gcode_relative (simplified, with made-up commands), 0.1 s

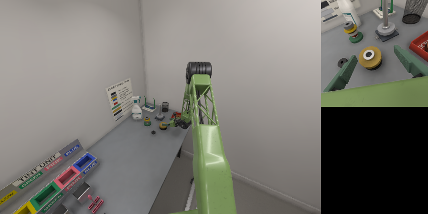R 901 9 82, 68 54 -50, 62 -78 0, 104. Head -7 33. Camera 28 184 851, 83 -10 -55, -12 -99 0

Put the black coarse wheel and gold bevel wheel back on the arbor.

G91 G1 X-9.3 Y0.4 Z-6.5
